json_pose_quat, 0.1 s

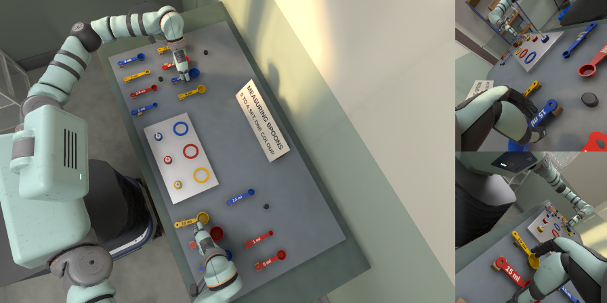R 451 -292 64, 0 0 -100, 0 100 0, 81, tips 13 -10 103, 18 89 104, 4 89 105. L 616 296 32, 0 0 -100, 0 100 0, 25, tips 12 -20 104, 18 -58 105, 3 -58 105. Base. Camera 477 -267 898, 19 24 -95, 90 -42 8
{"right": {"position": [0.451, -0.292, 0.064], "rotation": [0.001, -0.001, -1.000, 0.000], "gripper": 0.081, "thumb": [0.013, -0.010, 0.103], "index": [0.018, 0.089, 0.104], "middle": [0.004, 0.089, 0.105]}, "left": {"position": [0.616, 0.296, 0.032], "rotation": [0.001, 0.001, 1.000, 0.001], "gripper": 0.025, "thumb": [0.012, -0.020, 0.104], "index": [0.018, -0.058, 0.105], "middle": [0.003, -0.058, 0.105]}, "base": [0.000, 0.000, 0.000]}

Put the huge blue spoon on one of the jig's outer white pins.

{"left": {"position": [0.617, 0.296, 0.032], "gripper": 0.024, "thumb": [0.012, -0.022, 0.104], "index": [0.018, -0.057, 0.105], "middle": [0.004, -0.057, 0.105]}}
